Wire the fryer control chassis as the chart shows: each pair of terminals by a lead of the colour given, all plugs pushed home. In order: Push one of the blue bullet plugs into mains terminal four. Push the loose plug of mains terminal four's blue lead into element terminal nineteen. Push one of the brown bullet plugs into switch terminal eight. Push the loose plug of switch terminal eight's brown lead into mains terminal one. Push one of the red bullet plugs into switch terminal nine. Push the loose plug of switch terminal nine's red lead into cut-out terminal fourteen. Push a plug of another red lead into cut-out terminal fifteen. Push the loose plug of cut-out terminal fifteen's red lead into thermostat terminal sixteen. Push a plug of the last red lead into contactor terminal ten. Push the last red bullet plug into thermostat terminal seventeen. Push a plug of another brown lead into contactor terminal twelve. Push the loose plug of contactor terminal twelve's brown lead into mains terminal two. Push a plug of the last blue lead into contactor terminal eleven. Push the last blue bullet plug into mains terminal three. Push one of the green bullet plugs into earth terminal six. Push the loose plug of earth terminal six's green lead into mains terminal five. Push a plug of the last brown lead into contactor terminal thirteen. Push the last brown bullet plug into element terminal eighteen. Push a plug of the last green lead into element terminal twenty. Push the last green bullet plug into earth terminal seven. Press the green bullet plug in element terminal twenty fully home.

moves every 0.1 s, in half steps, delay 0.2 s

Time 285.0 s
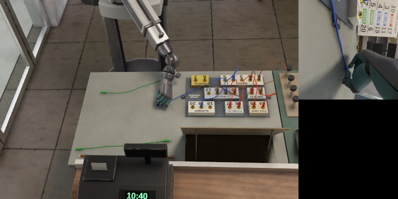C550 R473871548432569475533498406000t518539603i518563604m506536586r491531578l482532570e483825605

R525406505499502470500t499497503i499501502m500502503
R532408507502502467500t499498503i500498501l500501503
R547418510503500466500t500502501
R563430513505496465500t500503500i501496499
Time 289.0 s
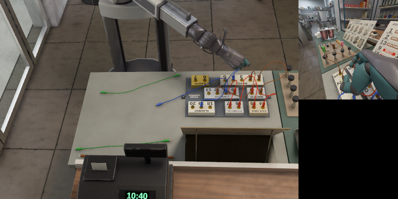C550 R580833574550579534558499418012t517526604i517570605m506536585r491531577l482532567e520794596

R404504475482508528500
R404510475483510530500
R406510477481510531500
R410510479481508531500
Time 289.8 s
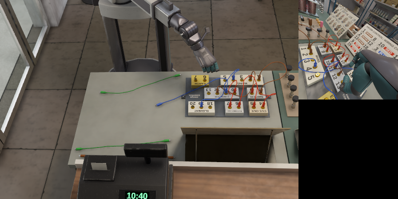C550 R541834564518598506548497412013t517525604i517570605m506536587r492531578l481532571e500784604

R418510480483510532500
R418510480483510532500
R418510480483510532500
R415510479483510532500
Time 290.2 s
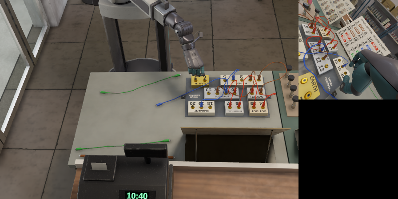C550 R520836559491599491542495409013t517525604i517570605m506536587r492531578l481532571e495784607

R415510479483510532500
R415512479484510534500
R414516478486510533500
R411522477487510534500
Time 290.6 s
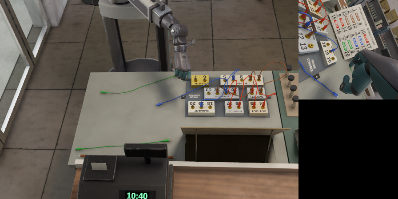C550 R503837555470593481537493407013t517525604i517570605m506536587r492531578l481532571e490788609

R412532479490510535500
R421552480492508535500
R436568483495506535500
R460578489497502531500
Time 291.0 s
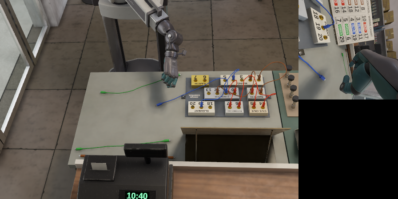C550 R481842550444579475532493405013t517525604i517570605m506536587r492531578l481532571e485795609

R479574494502498524500
R489560496504498515500
R495540497504500507500
R497518500
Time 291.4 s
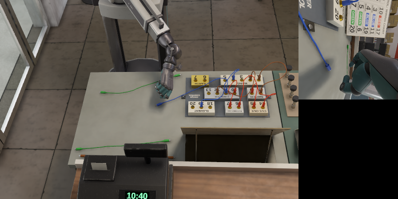C550 R473857548429565475532498405013t517525604i517570605m506536587r492531578l481532571e485812606

hold
hold
hold
R496514495t500503500i500498501
R495528494500498500500t500502499i500499500l501500500
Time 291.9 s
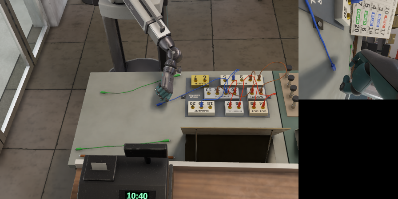C550 R473861548427564476532500405013t517525604i517570605m506536587r492531578l481532571e486816605

R495538494t501505498i501495498m500499497r500499497l501500498
R493544495500498500500t500501500i500498500m500501500r500500499l501500500
R493542495t500502500i500496499m500500499r500500499l501500500
R496534495t500498501i500500501m500501501r500500501l500500501
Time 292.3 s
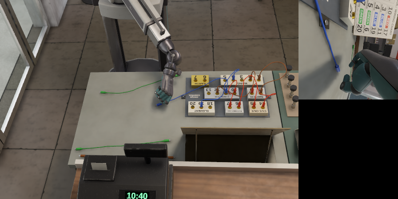C550 R472866547427564475533500405009t517528603i518568605m506536586r492531578l482532570e486821605

R497524500t500501500i500498500
R497516500t500499500i500501500
R499508498i500501500
R499504498
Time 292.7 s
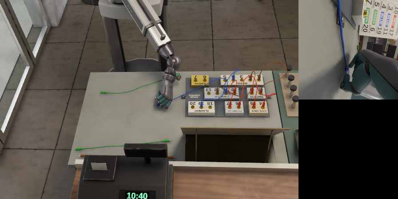C550 R472874547427564474533500406008t517529604i518566605m507536586r492531578l482532570e485828604

hold
Rt501500501
Rt501501501i500500501
R499506498502500499500t500504500i500496500
Rt501505500
R499506498503500497500
Ri501496499
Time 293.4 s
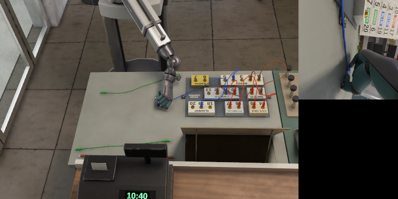C550 R472874547428564474533500406007t517529604i518566604m507537586r492531578l482532570e485828604

R497508500503500497500t500502500
Ri501495499
R497508500503498497500t500502500
Rt500502500
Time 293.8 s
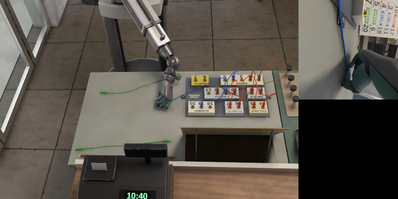C550 R472874546429566475533500406002t517534604i518565605m507537586r492531578l482532570e485827603

R497508500502500499500t500502500
Rt500502500
hold
Rt501502500
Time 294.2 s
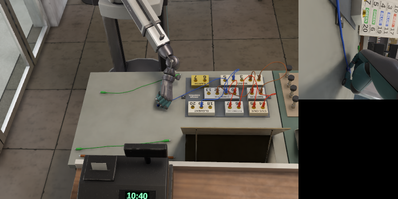C550 R472874546430567475534500406000t517536604i518564605m507537586r492531578l482532570e484827603

hold
hold
R498508501502500499500t500502500
R498508501503500497500
